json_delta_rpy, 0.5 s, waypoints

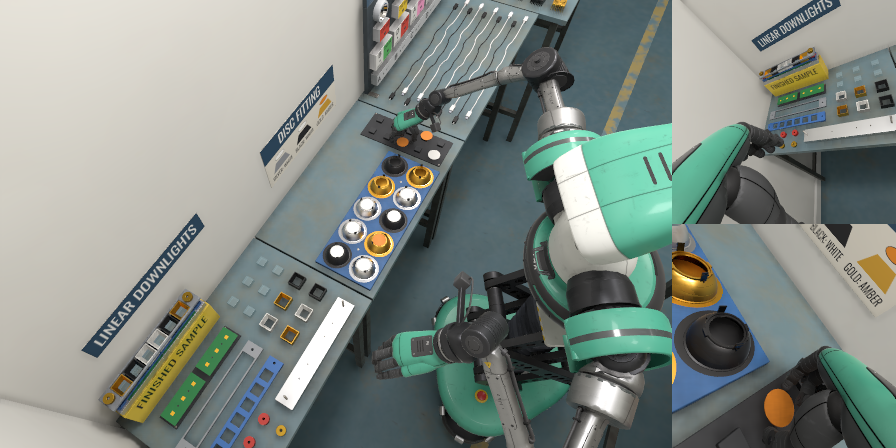R 362 -616 20, 2 0 -100, 100 -1 2, 29, tips 15 17 124, 15 77 126, 6 44 74, -9 40 66, -21 39 60. L 412 220 387, 0 0 -100, -100 0 0, 96, tips 15 12 123, 21 -106 124, 4 -106 125, -13 -107 122, -28 -104 102. Base. Camera 488 451 1318, 7 -49 -87, -100 -2 -7

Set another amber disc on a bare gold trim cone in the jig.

{"right": {"position": {"x": -0.1, "y": 0.2, "z": -0.2}, "rotation": {"roll": 0.1, "pitch": 0.0, "yaw": 0.0}, "grip": 0.20, "thumb": {"thumb_x": 0.0, "thumb_y": 6.0, "thumb_z": 0.0}, "index": {"index_x": 0.0, "index_y": -6.4, "index_z": -0.6}, "middle": {"middle_x": 0.0, "middle_y": 0.0, "middle_z": -0.5}, "ring": {"ring_x": 0.0, "ring_y": 0.1, "ring_z": -0.4}, "little": {"little_x": 0.2, "little_y": 0.0, "little_z": 0.1}}, "left": {"position": {"x": 0.2, "y": 0.0, "z": -0.2}}, "base": {"forward": -0.1, "left": 0.1, "turn_left": 0.0}}
